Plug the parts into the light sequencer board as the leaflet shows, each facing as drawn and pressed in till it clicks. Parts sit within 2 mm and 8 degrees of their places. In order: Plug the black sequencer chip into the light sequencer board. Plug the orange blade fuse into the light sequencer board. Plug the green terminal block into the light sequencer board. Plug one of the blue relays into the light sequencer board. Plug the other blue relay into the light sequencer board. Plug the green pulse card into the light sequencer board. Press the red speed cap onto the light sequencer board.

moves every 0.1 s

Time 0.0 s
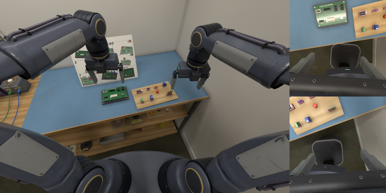C553 R548601338500600500600500501110e577533267 L461594342500600500600500501110e429532270

R500499499 L500499499
B500500494
B500500480
B500500462
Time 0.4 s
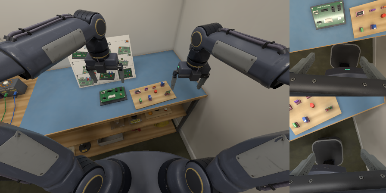C553 R548601338500600499600500501110e577533268 L461594342500600500600500501110e429532269

B500500448
B500500440
B500500442
B500500448
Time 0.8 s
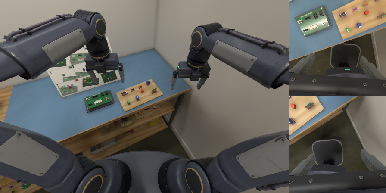C553 R548601338500600500600500501110e577533268 L461594342500600500600500501110e429532269

B500500463
B500500482
L499500499
hold
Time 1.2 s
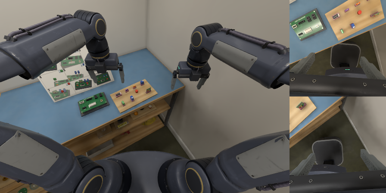C553 R548601338500600500600500501110e577533267 L461594342500600500600500501110e429532270

hold
hold
L499509505500505500460
L498521512500510500460
L496534520500517500460
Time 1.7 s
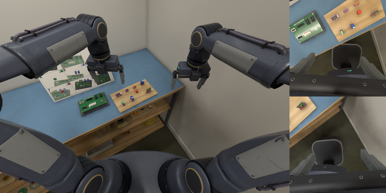C553 R548601338500600500600500501110e577533267 L461599344500600500600500494110e430533273

L495541525500523500500
L495546527501527500500
L495548529501530500460
L495548529501531500460
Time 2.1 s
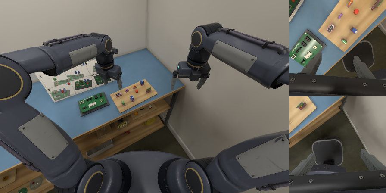C553 R548601338500600500600500501110e577533267 L458618356500600499590500456070e432537286

L495549529501531500460
L495547528501529500472
L496545526501526500500
L496540520501520500500
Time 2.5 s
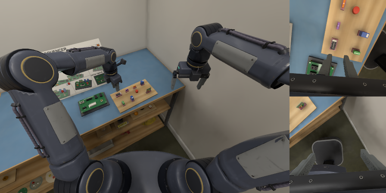C553 R548601338500600500600500501110e577533267 L456639368500600499563500422028e432546302

L498529512501512500500
L499515505501506500500
L500504501
hold
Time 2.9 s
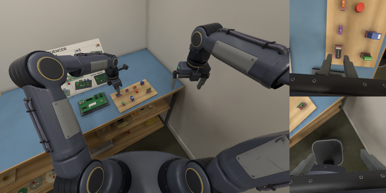C553 R548601338500600500600500501110e577533266 L456647372500600500554500416028e432551307

L500499499500500500500
hold
L500502499
L500512499
L500523499
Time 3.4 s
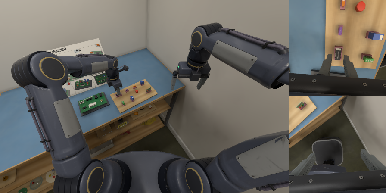C553 R548601338500600500600500501110e577533267 L456651372500600500554500416028e432551308

L500521499
L500512499
L499504499
L500501499
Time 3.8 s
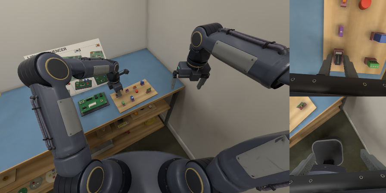C553 R548601338500600500600500501110e577533267 L456656372500600500554500416028e433554310

L500500499
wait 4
L501498498
hold
L500499499
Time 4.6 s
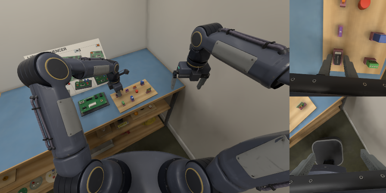C553 R548601338500600500600500501110e577533266 L456656371500600500554500416028e433553310

hold
hold
L500499499500500500472
hold
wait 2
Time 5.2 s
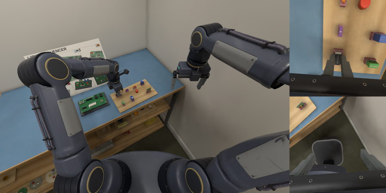C553 R548601338500600500600500501110e577533267 L456656371500600500554500416014e433554310

hold
hold
L500497499
L500493499
L500488499
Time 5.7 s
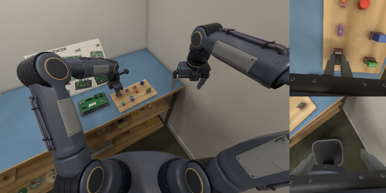C553 R548601338500600500600500501110e577533266 L456655371500600500554500416013e433553310

L500485500
L497484498500493500500
L493483496500481500500
L489485493500472500500
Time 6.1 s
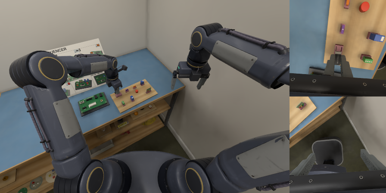C553 R548601338500600500600500501110e577533266 L455648371500600500564500423013e432550307

L486489491500467500500
L484493490500464500500
L484496489500464500500
L486497490500465500500
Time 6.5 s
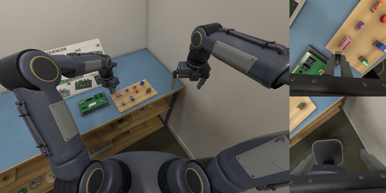C553 R548601338500600500600500501110e577533267 L449645368500600500591500458013e433546302

L486498491500465500500
L485498491500464500500
L486499490500464500500
L486498491500464500500
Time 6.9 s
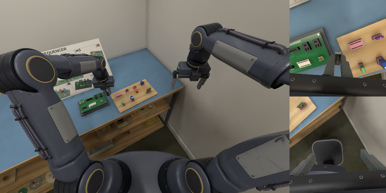C553 R548601338500600500600500501110e577533267 L442645363500600500599500517013e433543298

L486499491500465500500
L486499491500465500500
L486499491500464500500
L486499491500464500500
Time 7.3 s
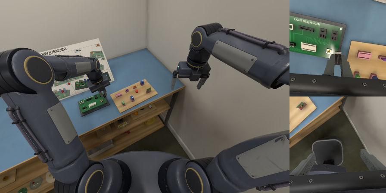C553 R548601338500600500600500501110e578533267 L436644360500600500577500564013e434541295

L486500491500464500500
L486500491500464500500
L485499491500464500500
L485499490500464500500
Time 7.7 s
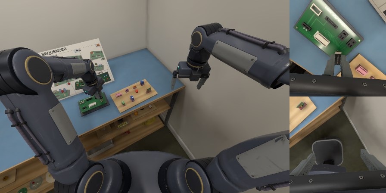C553 R548601338500600500600500501110e577533267 L430645356500600500533500594013e436540293

L485500490500465500500
L484501490500465501500
L483501490500464501500
L484504490500467500500
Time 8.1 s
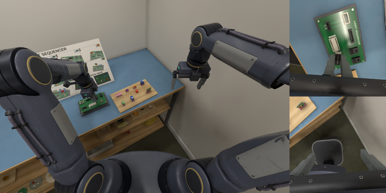C553 R548601338500600500600500501110e577533267 L423645353500600500481500598013e437539292

L485507490500470500500
L488507492500479500500
L494503496500490500500
hold
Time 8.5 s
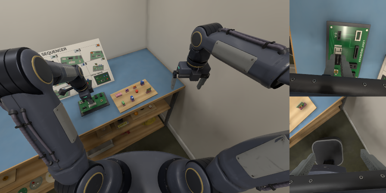C553 R548601338500600500600500501110e578533267 L418648350500600500452500587013e437539292

hold
L501503499501500500500
L501506499
L501508499
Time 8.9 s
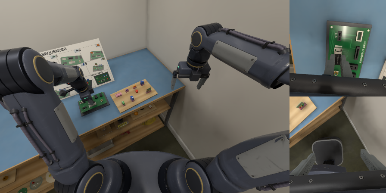C553 R548601338500600500600500501110e578533267 L419650350500600500451500587013e437539293

L501508499500500500500
L500508499
L500506499
L500503499
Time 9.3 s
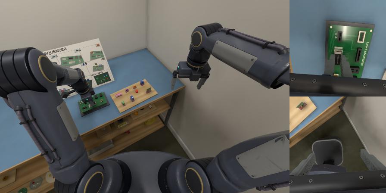C553 R548601338500600500600500501110e578533267 L419653350500600500451500587013e437540295

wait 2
L500502499
L500505499
L500507499
L500509499
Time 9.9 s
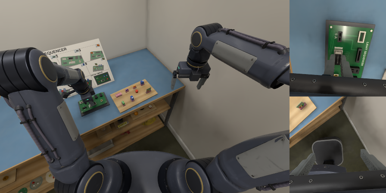C553 R547601339500600500600500501110e577533267 L418653350500600501451500587013e437541296

L500510499
L500508499
L500503499
L500498499
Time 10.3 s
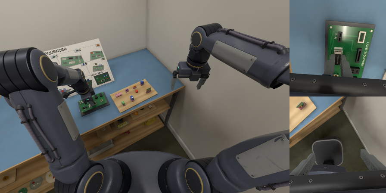C553 R548601339500600500600500501110e577533267 L418653350500600500451500587013e437541296

hold
L500497499
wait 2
L500497499500500500510
L500497499500500500509
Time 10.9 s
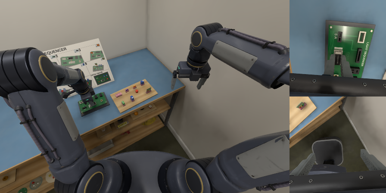C553 R548601338500600500600500501110e578533267 L419653349500600500451500587013e437541295

hold
hold
hold
hold
L500499499
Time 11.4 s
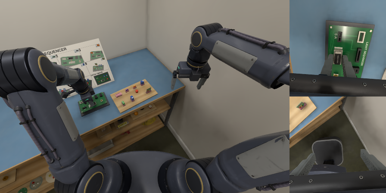C553 R548601338500600500600500501110e578533267 L419652350500600500451500587022e437540295

L500497499
L504492502
L511485506
L522483513
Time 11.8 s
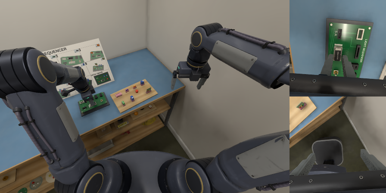C553 R548601338500600500600500501110e578533267 L420650350500600500451500587022e438539294

L534487519500499500500
L542492524
L544495526500499500500
L544497526500499500500
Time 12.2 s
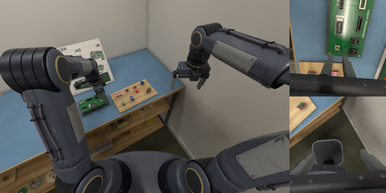C553 R548601338500600500600500501110e577533267 L436645361500600500450500587022e447541298

L544498525500499500500
L543498525
L542498525501499500500
L544499526
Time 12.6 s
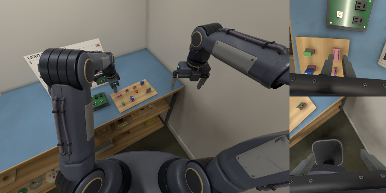C553 R548601338500600500600500501110e577533267 L455645372499600500449500586022e457546304

L545499526500499499500
L544499526500499499500
L542500525500499500500
L537503521500499500500
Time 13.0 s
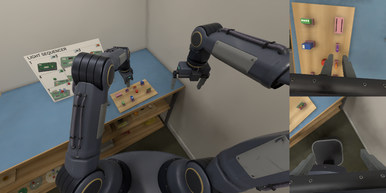C553 R548601338500600500600500501110e577533266 L474645383500600500448500585022e467555312

L528507516
L518508510
hold
L501500500
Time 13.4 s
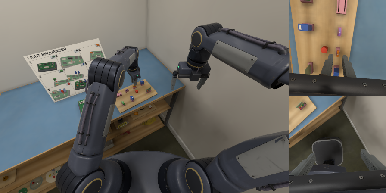C553 R547601338500600500600500501110e577533266 L482647388500600499447501585022e472561316

hold
L499499500501500500500
hold
hold
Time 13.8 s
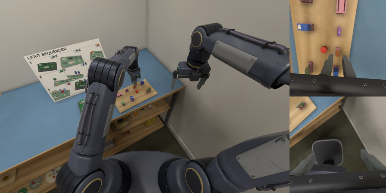C553 R548601338500600500600500501110e577533266 L482647388500600500447500585022e472561315

L499512499500499500500
L499523498
L499522498
L500513499
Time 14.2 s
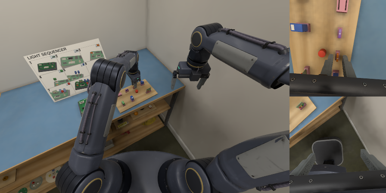C553 R547601338500600500600500501110e577533266 L482654388500600500446500584022e472563317

L500505499
hold
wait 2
L500499499500500500478
hold
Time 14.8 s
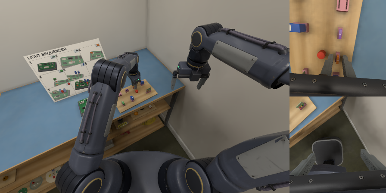C553 R548601338500600500600500501110e577533266 L482656388500600500446500584022e473564318

hold
hold
hold
hold
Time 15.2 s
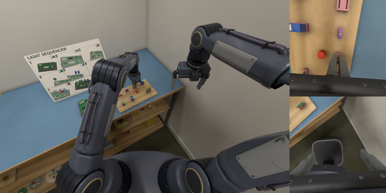C553 R547601338500600500600500501110e577533266 L482656388500600500446500584004e473564318

L499496499
L499492499
L499488500
L500485500
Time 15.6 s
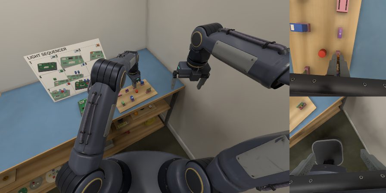C553 R547601338500600500600500501110e577533266 L482653388500600500446500584004e472563317

L495482496
L488481491
L476483485
L465488479500501500500
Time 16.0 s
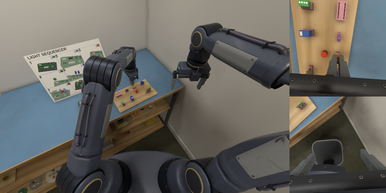C553 R547601338500600500600500501110e577533266 L477646385500600500446500584004e469557313

L457492474
L455496472500501500500
L454498472
L455498473499501500500
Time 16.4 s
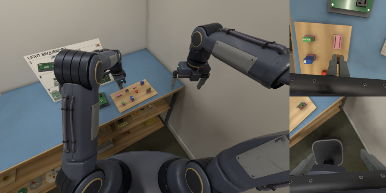C553 R548601338500600499600500501110e577533267 L459644374500600501448500585004e459547305

L455498473
L456499472500501500500
L455499472
L455499473500501500500
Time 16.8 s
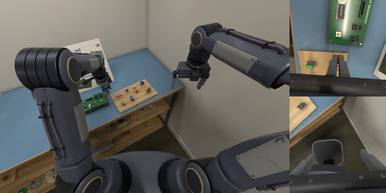C553 R548601338500600500600500501110e577533267 L440644363500600500449500586004e449541298

L455499473
L456499473500501501500
L456499472500501501500
L456501472
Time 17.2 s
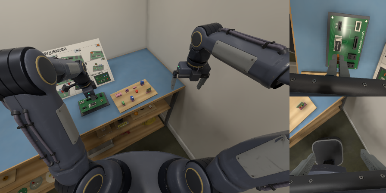C553 R548601338500600500600500501110e577533267 L421644351500600500450499587004e439538291

L461504476499501500500
L471507482
L481507488
L492503495
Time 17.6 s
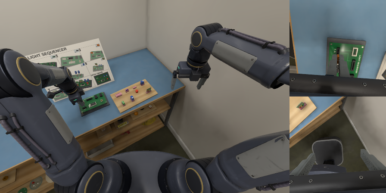C553 R548601338500600500600500501110e578533267 L408646344500600500451501587004e433538289

L498501498
hold
L501499499
hold
hold
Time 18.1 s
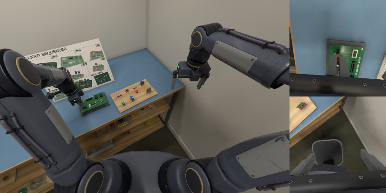C553 R548601338500600500600500501110e578533267 L407647343500600500451500587004e433538289

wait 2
L501502500
L501505500
L500508499
L500508499501500500500
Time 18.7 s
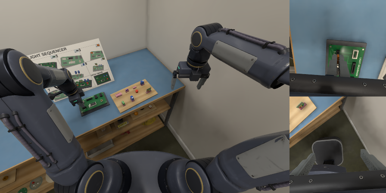C553 R548601338500600500600500501110e578533267 L407649343500600499451500587004e433539290

L500508499
L501506499
L501503499
hold
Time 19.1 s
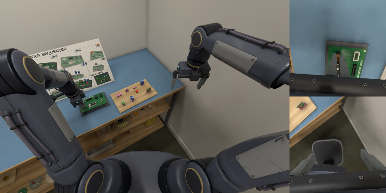C553 R548601338500600500600500501110e578533267 L407651343500600500451500587004e433539291

L500501499
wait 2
L500504499
L500507499
L500509499
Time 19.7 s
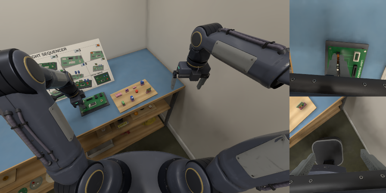C553 R547601339500600500600500501110e577533267 L407652344500600500451500587004e432540292

L500510499
L500508499
L500506499
L500503499
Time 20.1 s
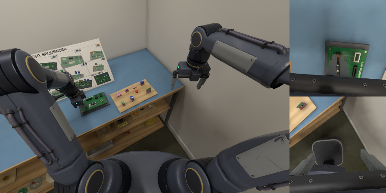C553 R548601339500600500600500501110e577533267 L407653344500600500451500587004e432540293

L500499499
L500498499
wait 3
L500498499500500500532
hold
hold
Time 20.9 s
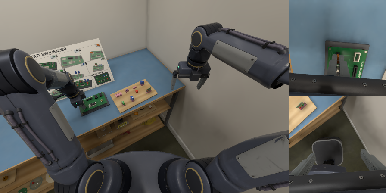C553 R548601338500600500600500501110e578533267 L407652343500600500451500587004e433540292

hold
hold
hold
hold
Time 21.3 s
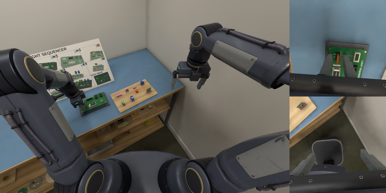C553 R548601338500600500600500501110e578533267 L407652343500600500451500587033e433540292

hold
L501498499
L501493499
L502486500
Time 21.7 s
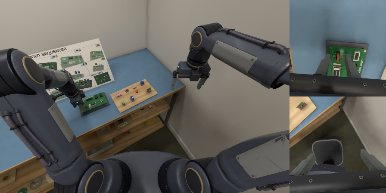C553 R548601338500600500600500501110e578533267 L408650343500600500451500587036e433539291

L511482501
L522481503501500499500
L537486505501499498500
L550492507501498497500
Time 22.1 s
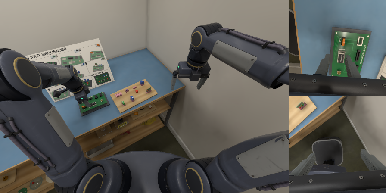C553 R548601338500600500600500501110e578533267 L419644345502600501450500587036e436536286

L556496508502498497500
L557498508502498497500
L557500508502499497500
L556501508502499496500
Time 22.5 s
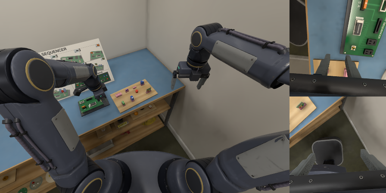C553 R548601338500600500600500501110e577533267 L443643349506600504448499586036e443535286

L556501508502498496500
L553503508502498497500
L545507507
L532509504501500498500
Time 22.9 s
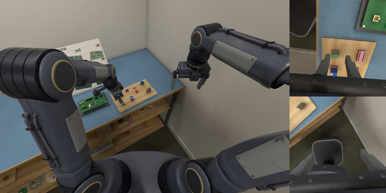C553 R547601338500600500600500501110e577533267 L464646353509599506446500584036e452536289

L516506502
L505501500
hold
hold
hold
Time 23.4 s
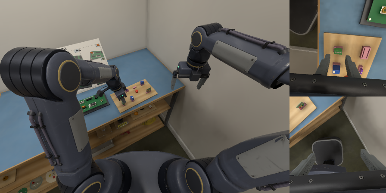C553 R548601338500600500600500501110e577533267 L467647353510599507447500584036e454537290

hold
L499500499
L498501499
hold
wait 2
